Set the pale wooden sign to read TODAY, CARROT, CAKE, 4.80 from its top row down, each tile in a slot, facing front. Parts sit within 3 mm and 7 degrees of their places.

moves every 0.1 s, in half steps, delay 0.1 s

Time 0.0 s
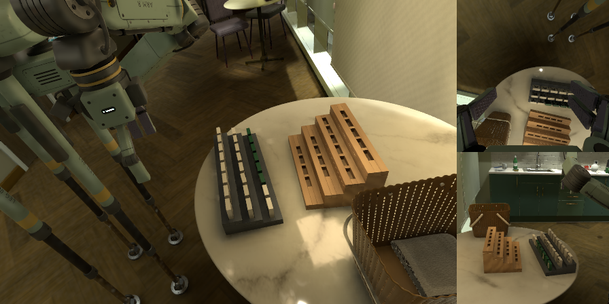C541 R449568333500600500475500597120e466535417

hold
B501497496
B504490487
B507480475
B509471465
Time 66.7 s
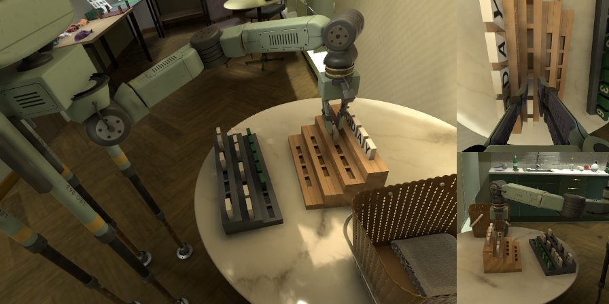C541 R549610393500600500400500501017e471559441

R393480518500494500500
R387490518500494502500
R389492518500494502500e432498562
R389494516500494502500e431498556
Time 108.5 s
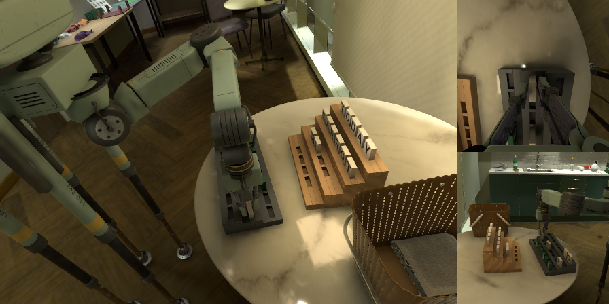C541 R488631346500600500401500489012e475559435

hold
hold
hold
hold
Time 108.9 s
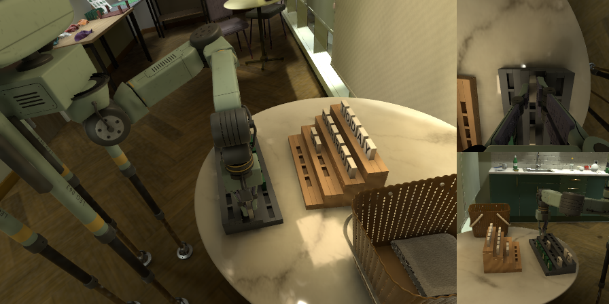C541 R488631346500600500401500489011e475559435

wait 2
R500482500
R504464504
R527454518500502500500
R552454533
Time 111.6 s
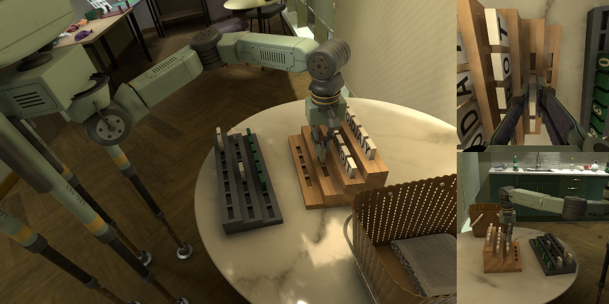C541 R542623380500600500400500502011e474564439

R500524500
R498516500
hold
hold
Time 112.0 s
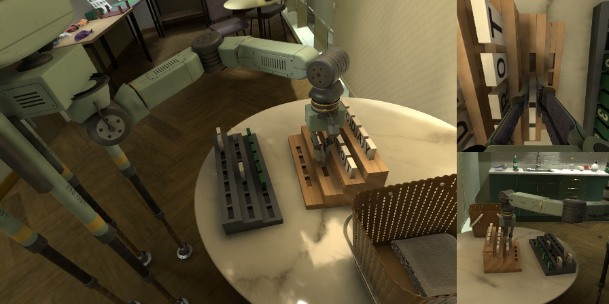C541 R542627381500600500400500502011e474565440

hold
R500500500500500500510
R500500500500500500506
hold
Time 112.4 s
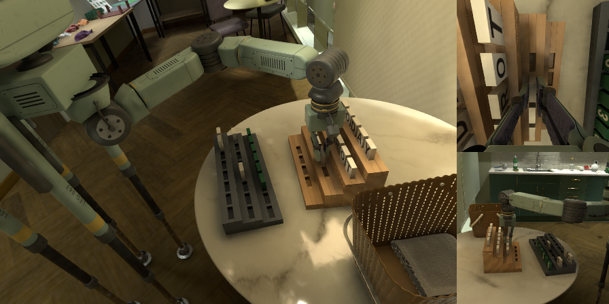C541 R542627381500600500400500502017e474565440

hold
R500488500
R500470500
R486454507500498500500
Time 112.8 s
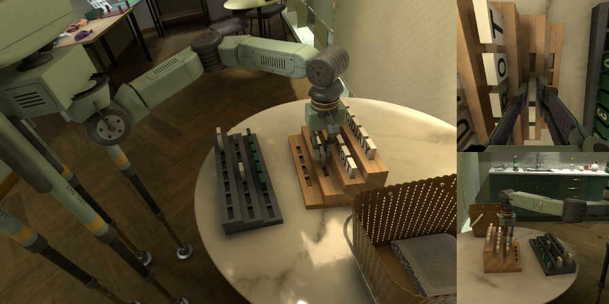C541 R542624381500600500400500502017e473564440

R457446520
R430448530500496500500
R414462539
R403472543500496502500
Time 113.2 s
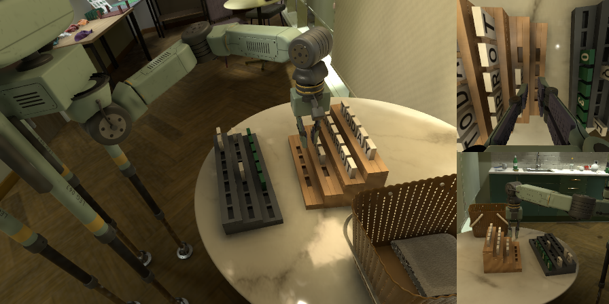C541 R529614386501600500400501500017e464557449

R401478545500494502500
R401480545500494502500e425494560
R399480544500496502500
R401480543500496504500
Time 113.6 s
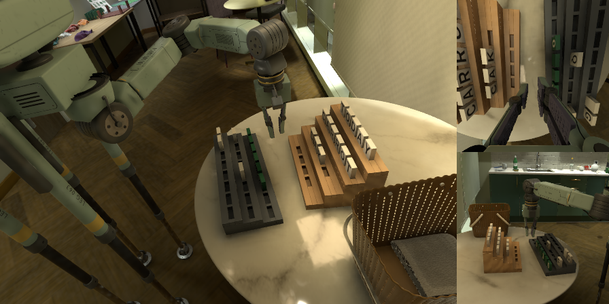C541 R508609395501600500400501496017e447555463

R401480545500494504500
R401480543500494502500
R399480544
R403486543500496502500
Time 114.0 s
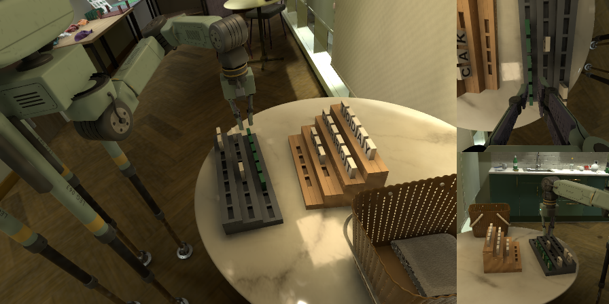C541 R487604405501600500400501493017e427554472

R403498543500494502500
R414524539
R438558529500498504500
R465568516
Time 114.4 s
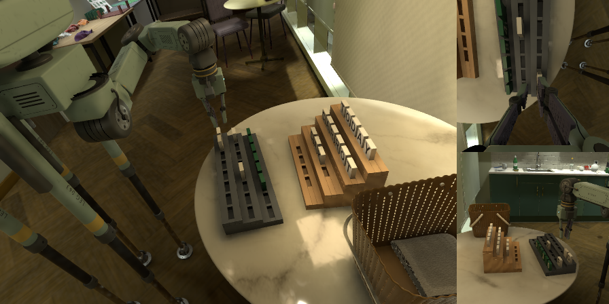C541 R470609413501600500401501490017e407560477

R484556505
R496530502
R500512500
R500502500
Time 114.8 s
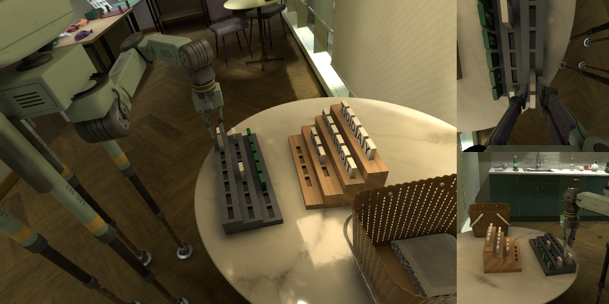C541 R468617413500600500401500490017e405564478

hold
hold
R500522500500500500507
R500544500
R500548500
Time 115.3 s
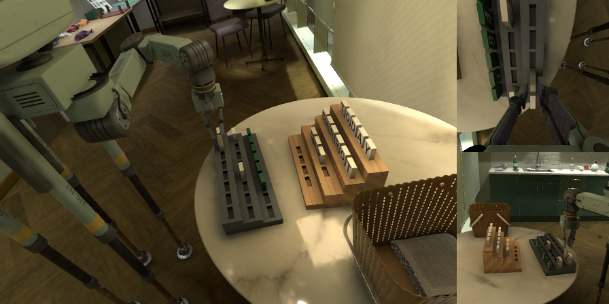C541 R467621413499600500401499490020e405566479

R500536500
R500518500
R500506500
hold
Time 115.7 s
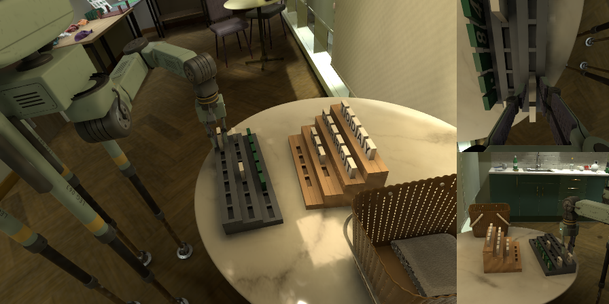C541 R467627413500600500401500490024e405568479

hold
R500500500500500500476
hold
hold
hold
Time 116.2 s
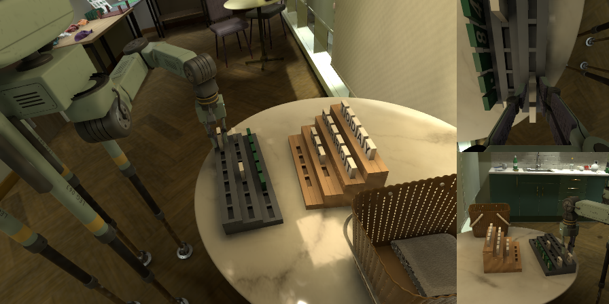C541 R467627413500600500401500490018e405568479

hold
hold
hold
hold
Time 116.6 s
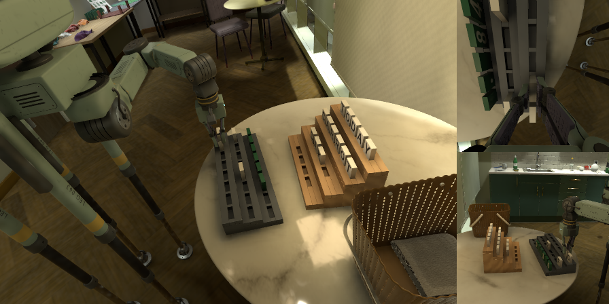C541 R467627413500600500401500490011e405568479

hold
hold
R500478500
R506458496
R535456480
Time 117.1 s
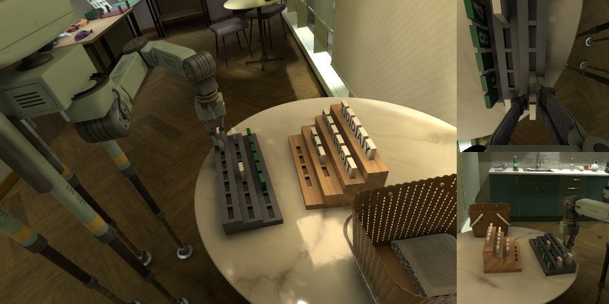C541 R468623413500600500401500490011e406566479

R568462460500502500500
R589468447500504500500
R593474443500506498500
R593478445
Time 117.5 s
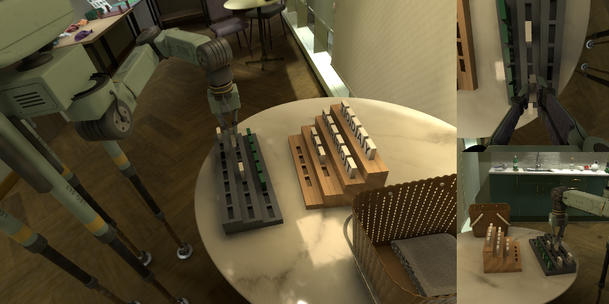C541 R485616403499600500400499492011e428560473

R597480443500504498500
R599480443500506498500
R595480443
R593478445498504498500
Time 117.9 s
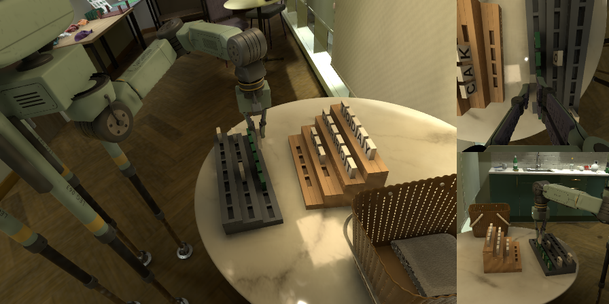C541 R505611391499600500400499495011e449556461

R595478445498504498500
R595480445500506498500
R595482445
R595490445500504498500
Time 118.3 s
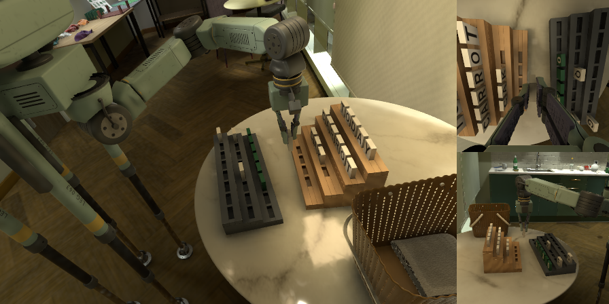C541 R525606379499600500400499499011e466555446

R593506449500504498500
R572544460500504498500
R550574473
R525574489
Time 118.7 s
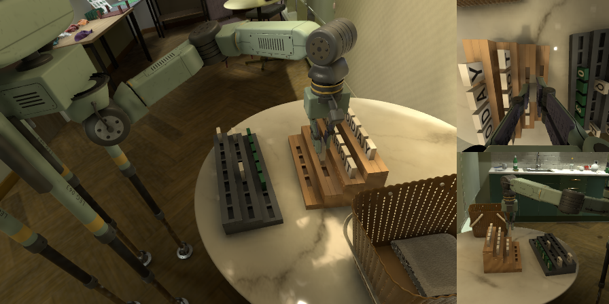C541 R541614369499600500400499501011e477559432

R508556498
R500530502
R500510502
hold
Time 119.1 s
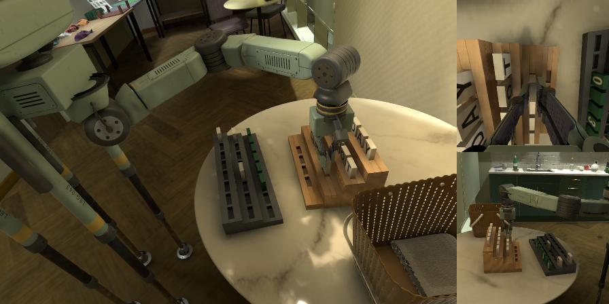C541 R542621369500600500400500501011e478563432

hold
hold
hold
R500500502
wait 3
R500510500500502500500
R500520500
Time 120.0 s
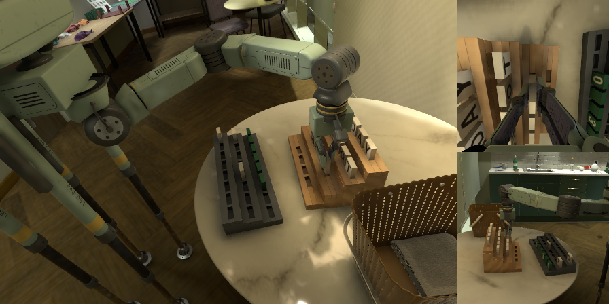C541 R542621369500600500400500501011e478563433

R500528500
R500524502
R500514502
R500504500
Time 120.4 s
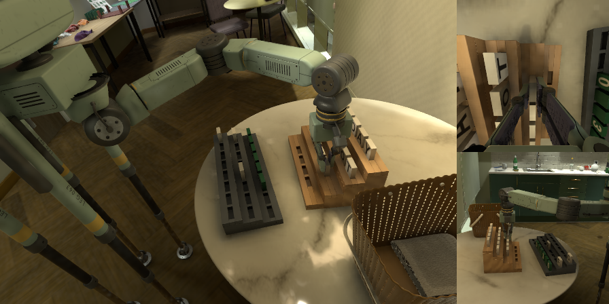C541 R542627369500600500400500502011e478566433

hold
hold
R500502500500500500510
R500502500500500500506
hold
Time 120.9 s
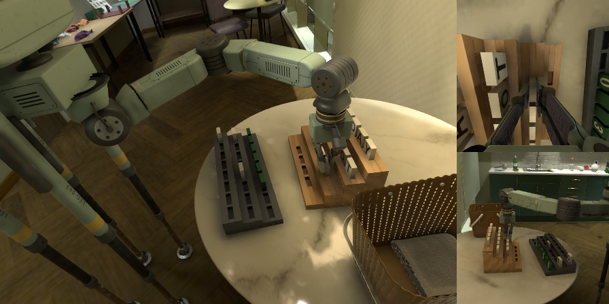C541 R542627369500600500400500502012e478566433

hold
R500488500
R500470500
R484454505
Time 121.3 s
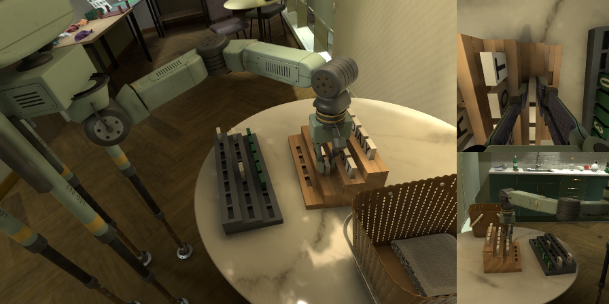C541 R542625369500600500400500502017e478564433

R455446514500496500500
R427448522500494500500
R408464525500492500500
R400476529500492500500
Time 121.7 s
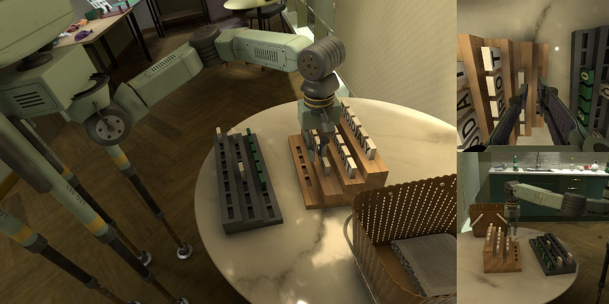C541 R531615373500600500400500499017e470558443

R398482530500492502500
R396488528500490502500
R396500528500490502500e441500555
R410526525500492504500
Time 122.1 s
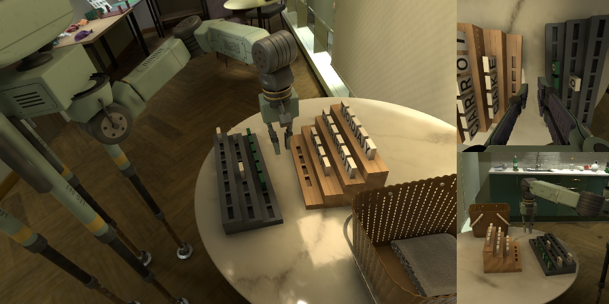C541 R509611379501600500400501493017e457555455

R437562519
R465572508500498502500
R484556503
R494528502
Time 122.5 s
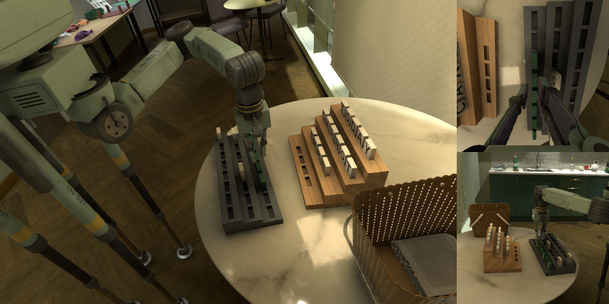C541 R497623382500600500401500490017e452561461

R498512500
hold
hold
hold
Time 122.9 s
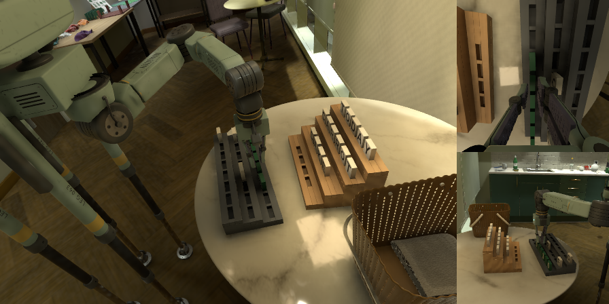C541 R497625382500600500401500490017e452561461

R500522500500500500507
R502546500
R500548500
R500538500
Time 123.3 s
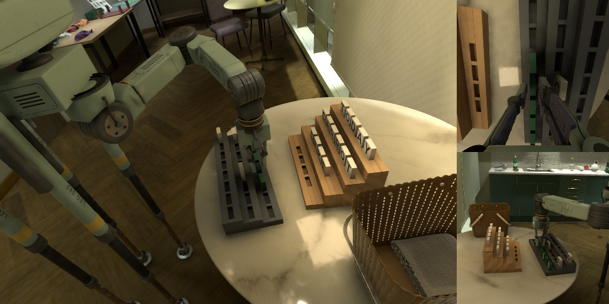C541 R497633382500600500401500489025e453565461

R500520500
hold
hold
hold
R500500500500500500476
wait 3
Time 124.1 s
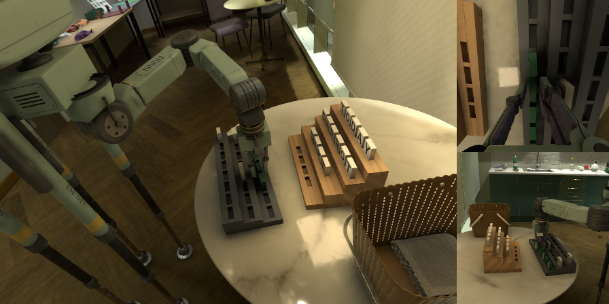C541 R497635382500600500401500490024e453566461

hold
hold
hold
hold
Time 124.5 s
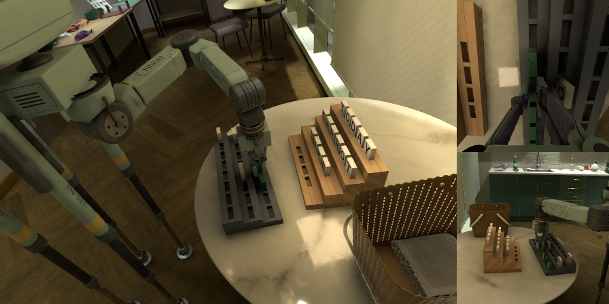C541 R497635382500600500401500490012e453566461

hold
hold
hold
hold
R500480500
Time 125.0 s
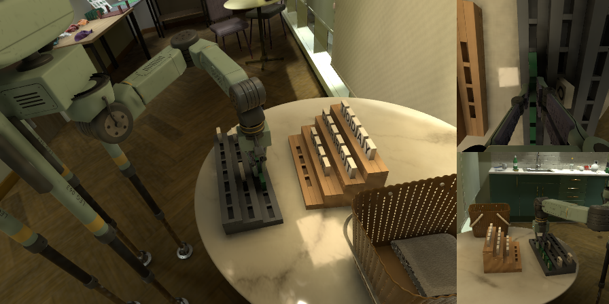C541 R497635382500600500401500490011e453566461

R500456500
R506428504
R515414511
R542428528500504500500
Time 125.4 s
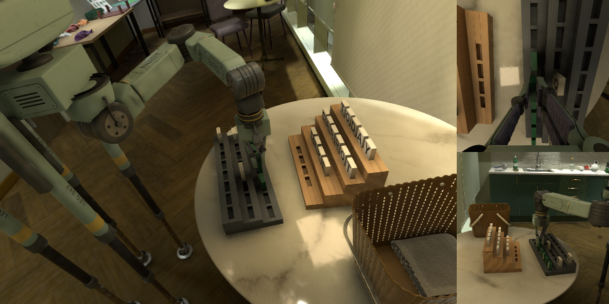C541 R499622383500600500401500489011e452559461

R572450546500508500500
R587474555500510502500
R595488559500510500500
R591506559502510498500
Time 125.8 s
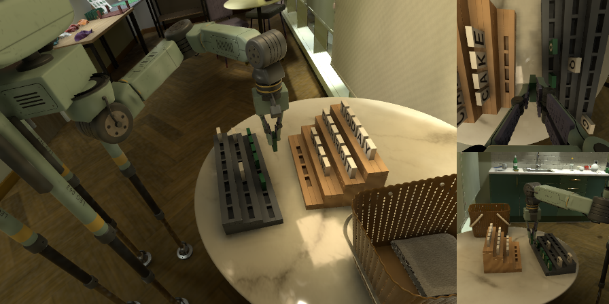C541 R516614394499600499400499496011e453559459

R585522557502508498500
R566552542502506498500
R546576529500506498500
R523570513
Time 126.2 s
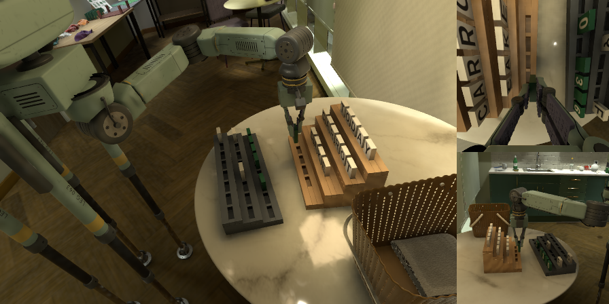C541 R530624403499600500400499502011e458565457

R508546506
R500522500
hold
R500502500
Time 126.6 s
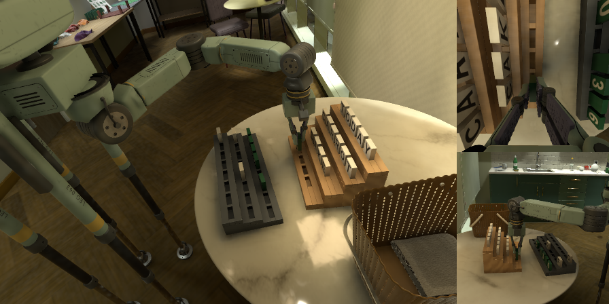C541 R531630404500600500400500502011e458568458

hold
R500502500
R500510500
R500520500
R500526500
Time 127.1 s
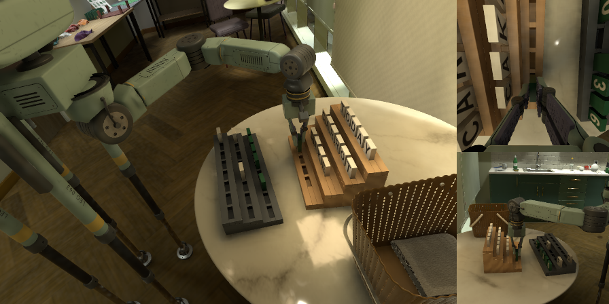C541 R531632404500600500400500502011e458569458

R500524500
R500514500
hold
hold
